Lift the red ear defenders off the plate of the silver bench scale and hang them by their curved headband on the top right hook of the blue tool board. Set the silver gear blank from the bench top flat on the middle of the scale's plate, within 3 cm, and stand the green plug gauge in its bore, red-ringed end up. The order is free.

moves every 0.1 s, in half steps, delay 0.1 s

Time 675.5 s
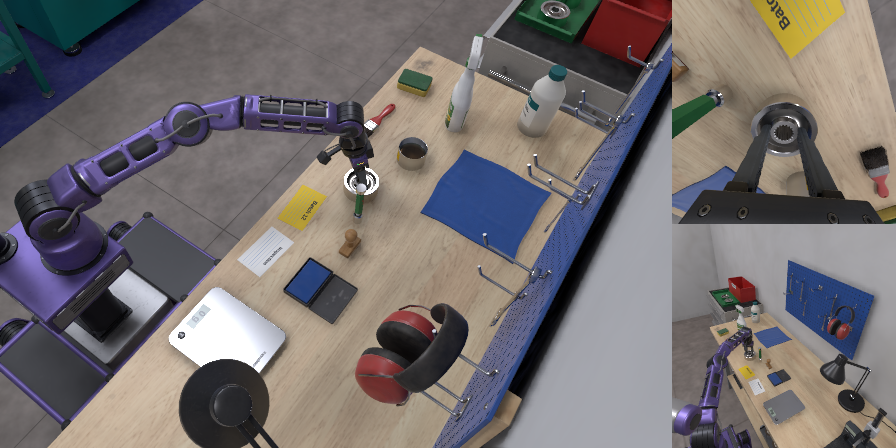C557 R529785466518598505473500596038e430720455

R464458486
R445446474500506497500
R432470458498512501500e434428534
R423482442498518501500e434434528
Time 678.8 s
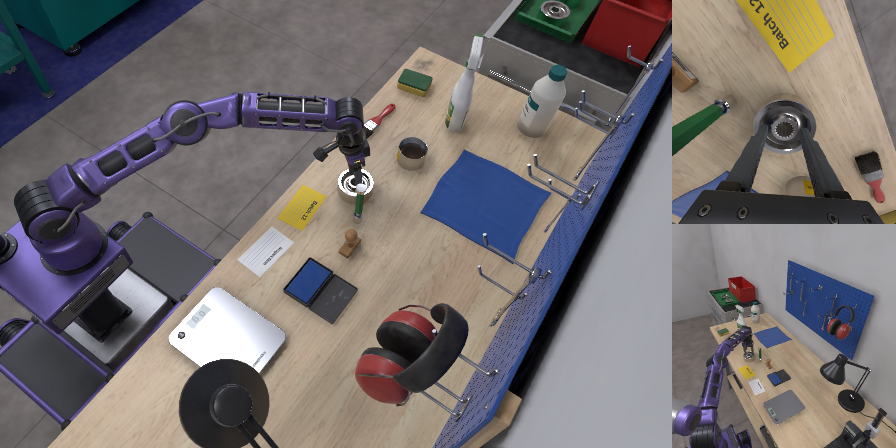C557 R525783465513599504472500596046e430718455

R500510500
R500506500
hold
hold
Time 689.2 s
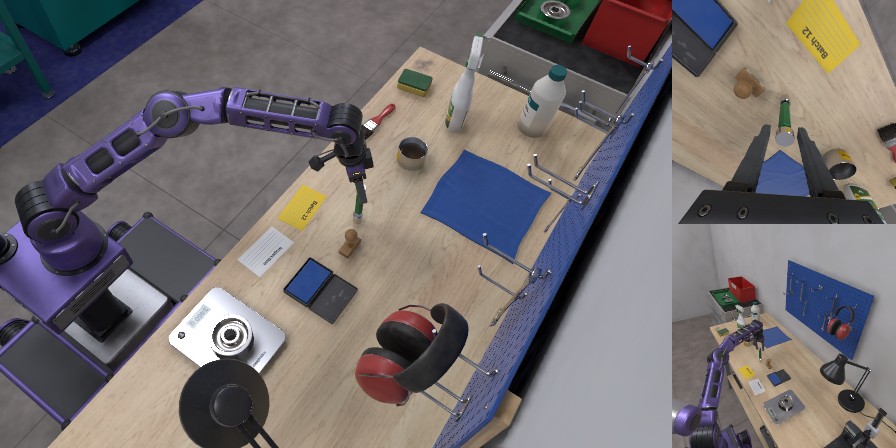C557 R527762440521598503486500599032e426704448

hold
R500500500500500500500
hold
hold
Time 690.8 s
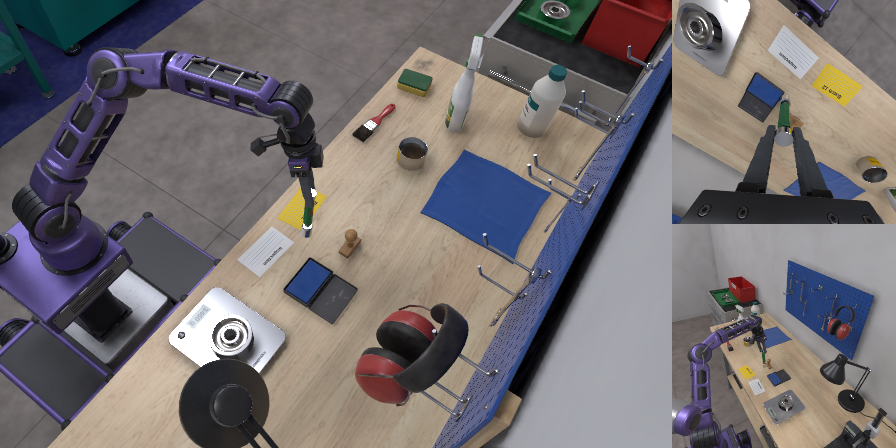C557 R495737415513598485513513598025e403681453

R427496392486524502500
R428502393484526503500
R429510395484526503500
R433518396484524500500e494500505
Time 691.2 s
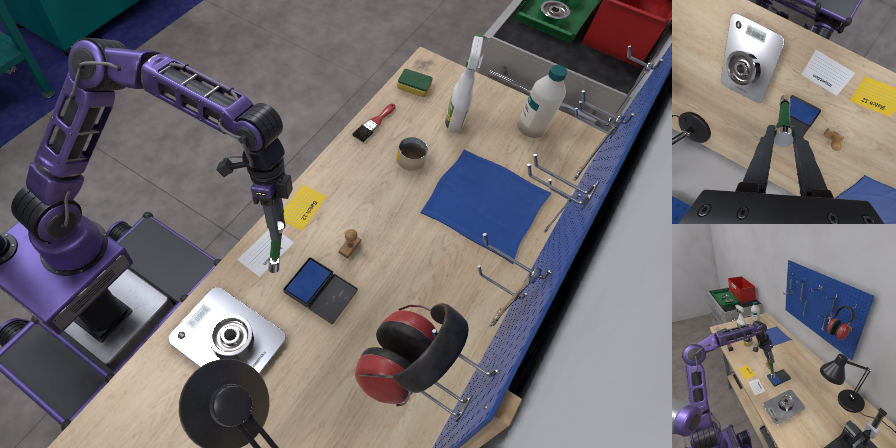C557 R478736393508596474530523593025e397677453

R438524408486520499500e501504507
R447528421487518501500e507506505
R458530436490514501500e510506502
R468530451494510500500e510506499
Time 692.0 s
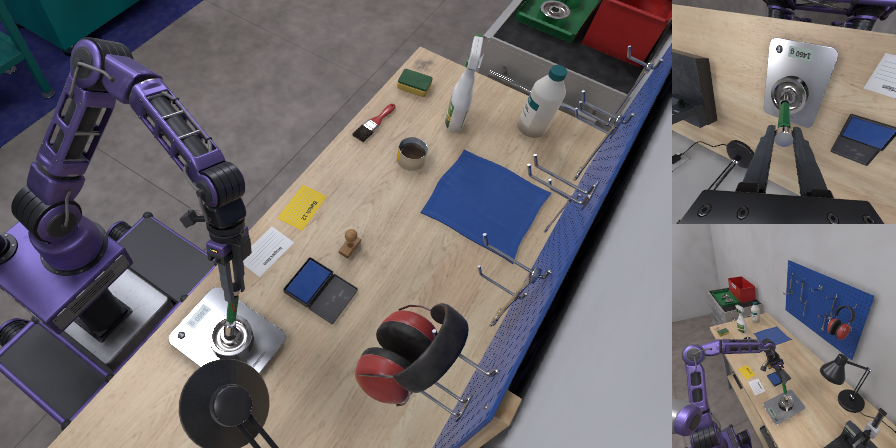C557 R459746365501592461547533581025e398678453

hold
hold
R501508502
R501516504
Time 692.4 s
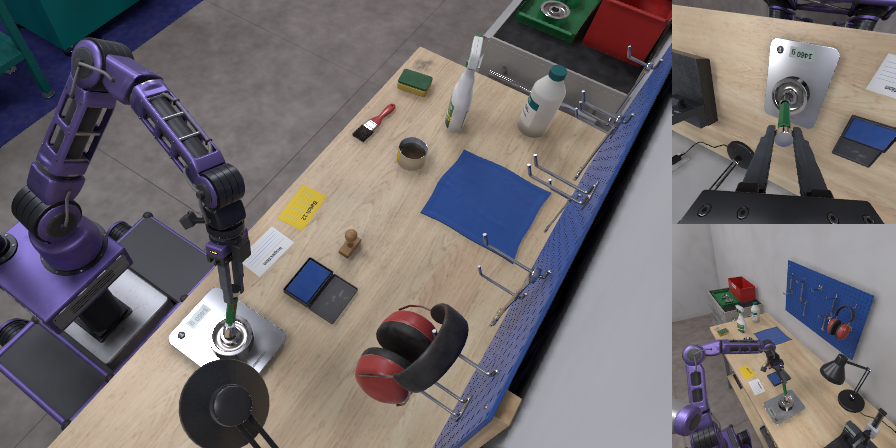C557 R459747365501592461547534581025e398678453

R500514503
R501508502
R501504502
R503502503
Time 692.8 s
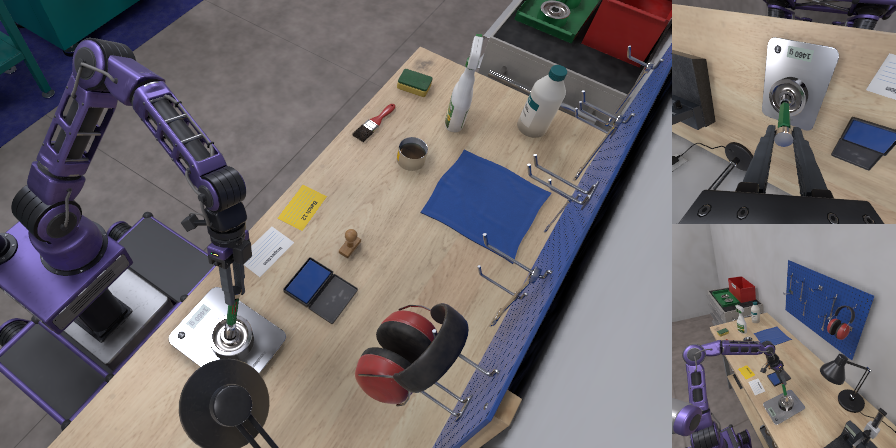C557 R459750365501592461547534581025e399678454

R504500507
R505500509
R502498506503500497500
R501496502506500495500
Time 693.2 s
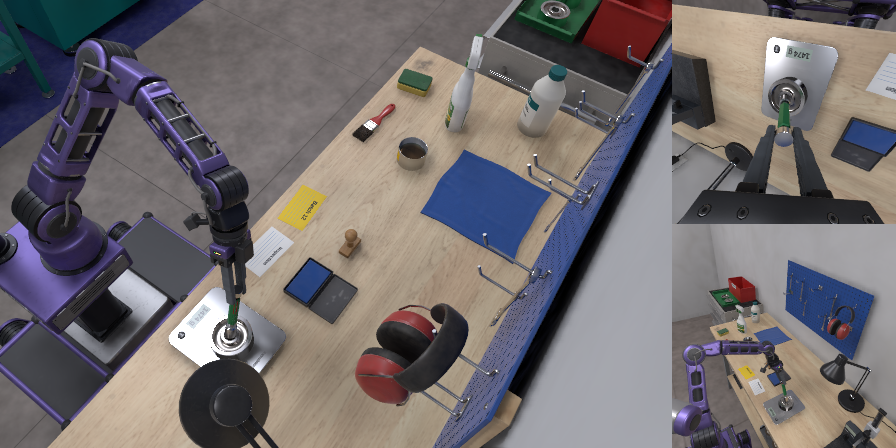C557 R460750366500592460547535581025e399679455

R498496494512500492500
R494496490518500490500
R492496485519500489500
R491496487519500489500
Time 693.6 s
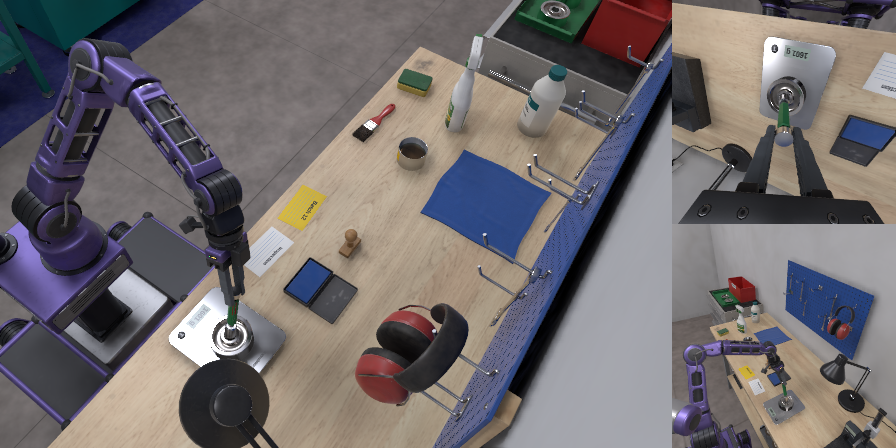C557 R459750365504594466549528583025e397676450

R492498488518500490500
R492498488518498490500
R492500485518500490500
R492502485516500491500
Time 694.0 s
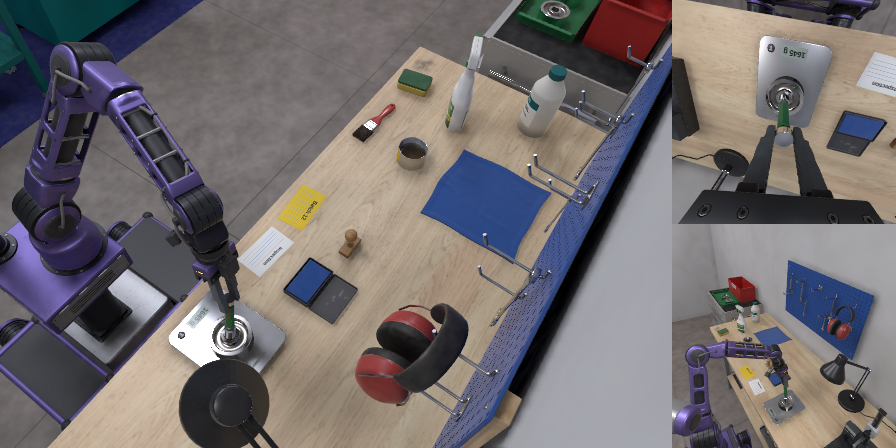C557 R457749361511597477550514585025e394670441

R491504487516500491500
R491504487515500492500
R494506490
R496506493
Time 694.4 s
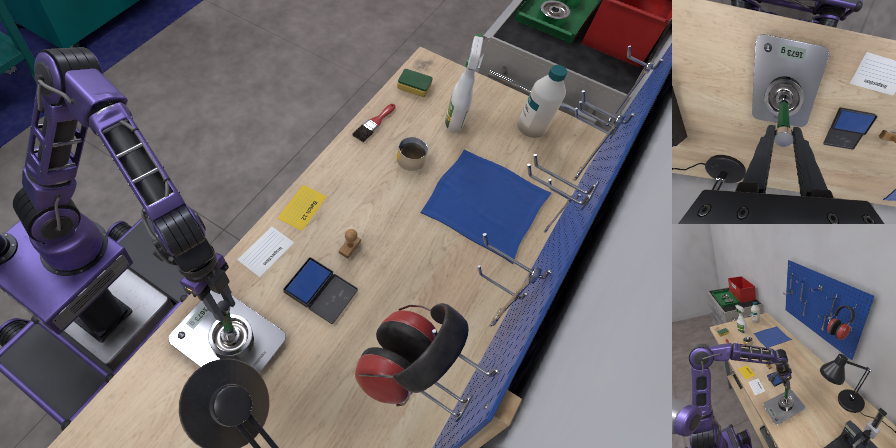C557 R455750358517598488551501586025e391667433

R496504495
hold
hold
hold
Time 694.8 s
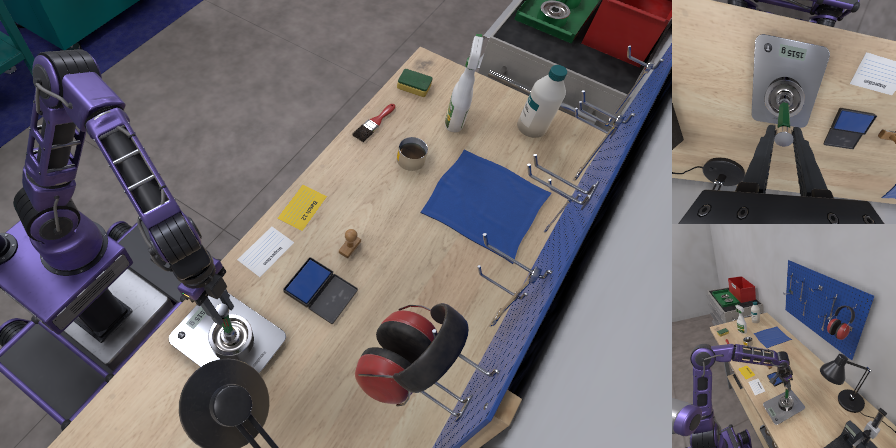C557 R454751357518598490551500586025e391666431

R499506498
R499514498e510506505
R499522498e512508505
R500524500e513506502
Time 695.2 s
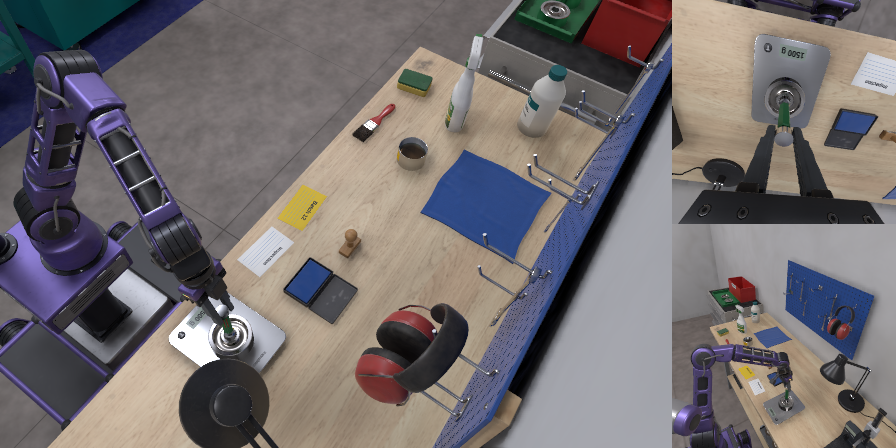C557 R454753357518598490551500586025e392667432

R500522500e511504501
R500516500e508504501
R499510498e504504502
hold
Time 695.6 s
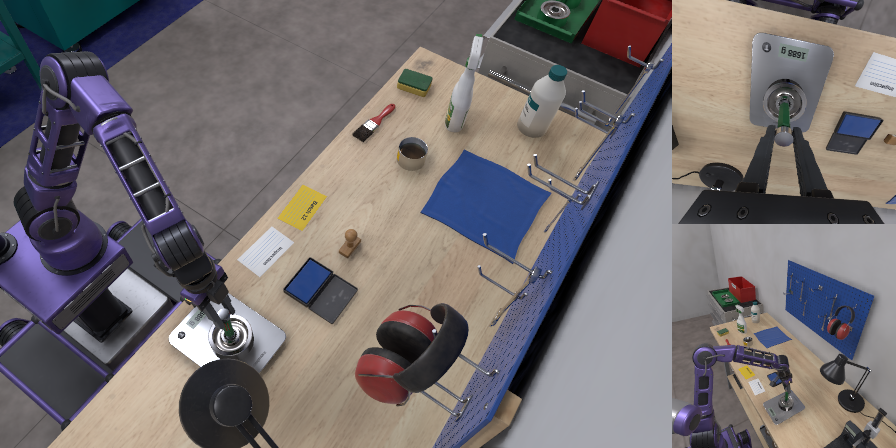C557 R454757357518598490551500586025e394668432

R500502500
hold
R500500500500500500525
hold
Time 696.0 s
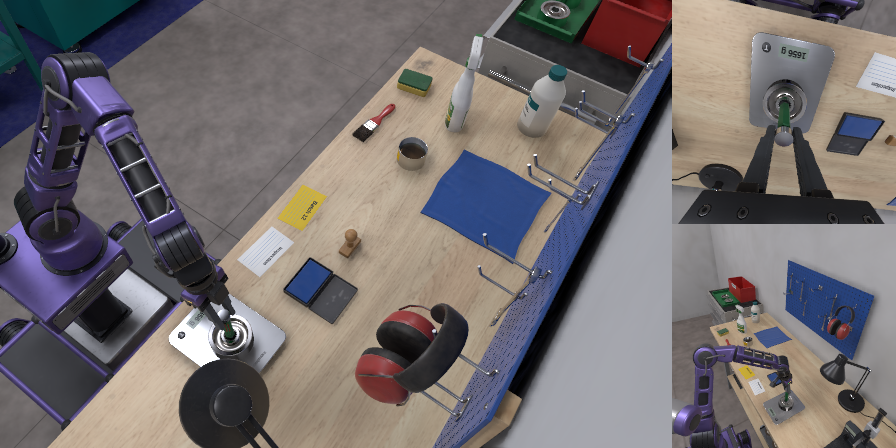C557 R454758357518598489551500586025e394668432

hold
hold
hold
R500494500
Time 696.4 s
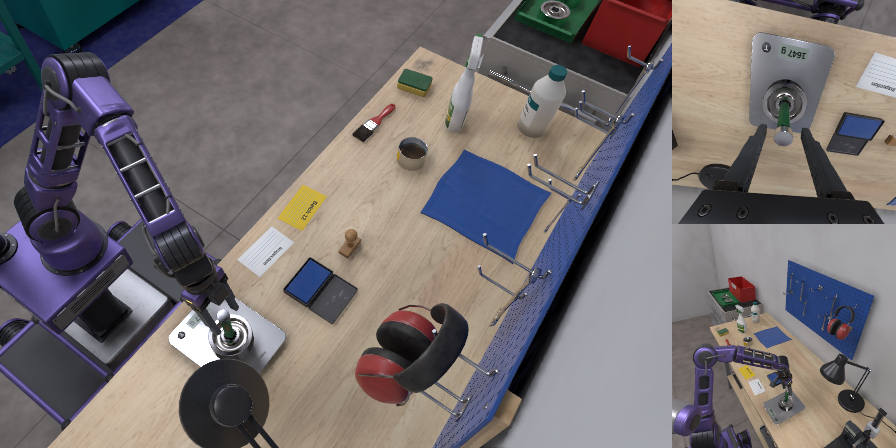C557 R454758357518598490551500586050e394668432

R498484501
R494468502
R493452504
R493434504
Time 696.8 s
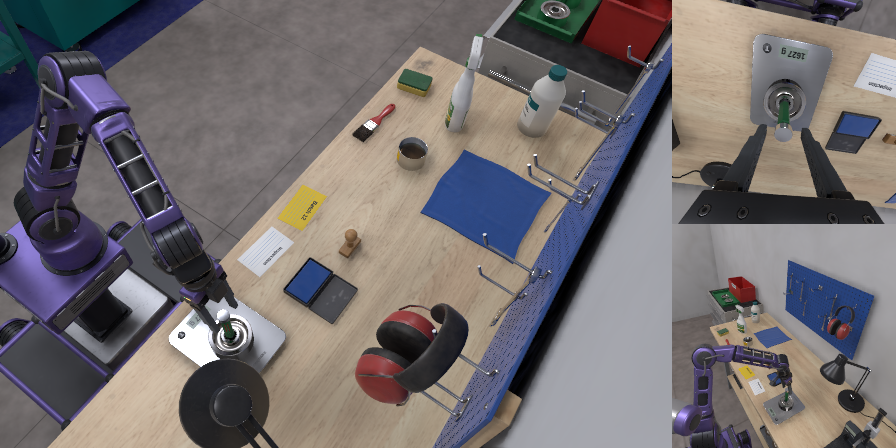C557 R454754357518598489551500586050e392667432

R493424504e473488505
R494422502e478492506
R497430503e483494502
R497448500
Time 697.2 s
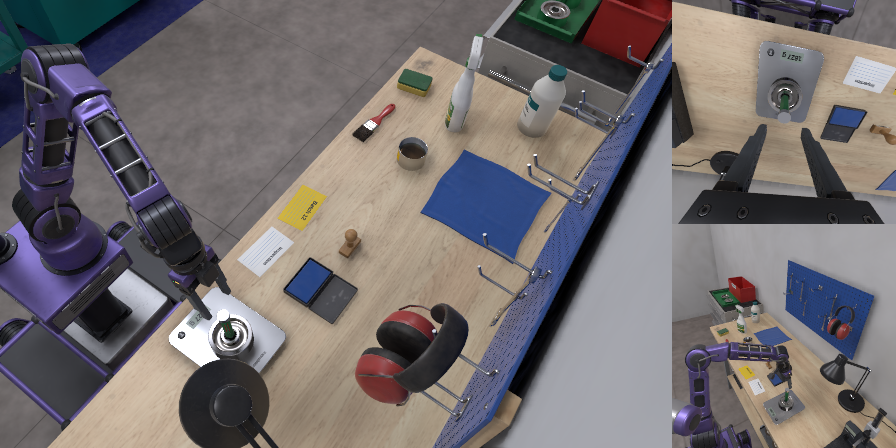C557 R452739358518598489551500586050e386664433

R498466501500500500500
R500484500
hold
hold
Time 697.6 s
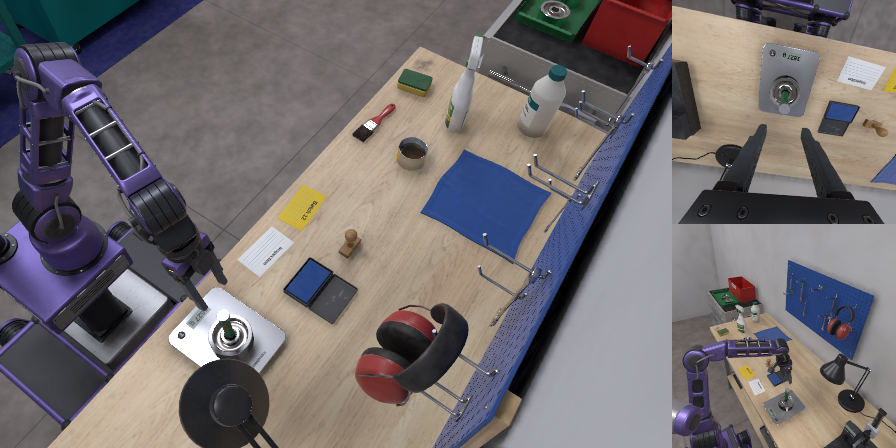C557 R452730358518598489551500586050e384664432

hold
hold
hold
hold
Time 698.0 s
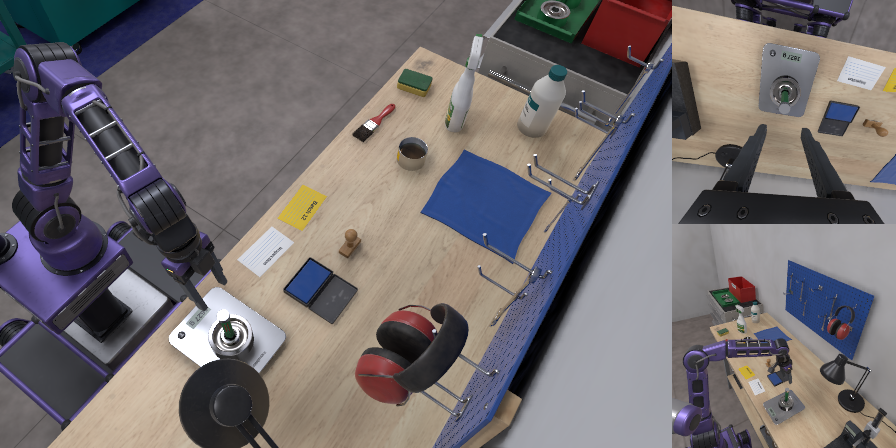C557 R452730358518598489551500586050e384664432

hold
hold
hold
hold
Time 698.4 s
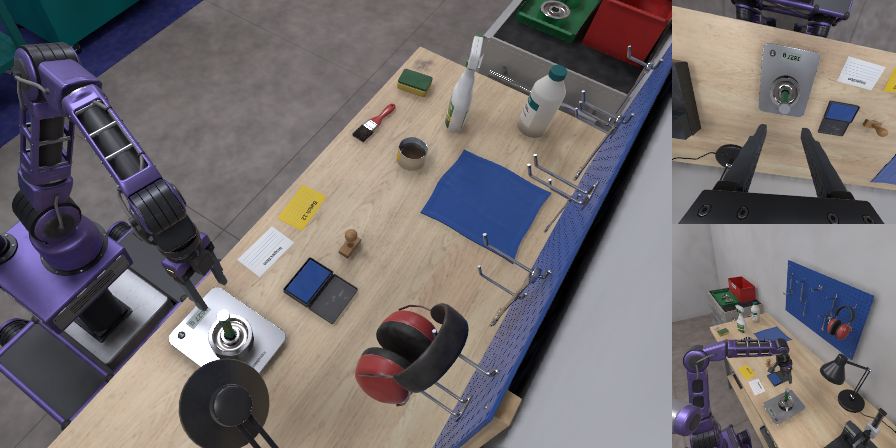C557 R452731358518598489551500586050e384664432

done
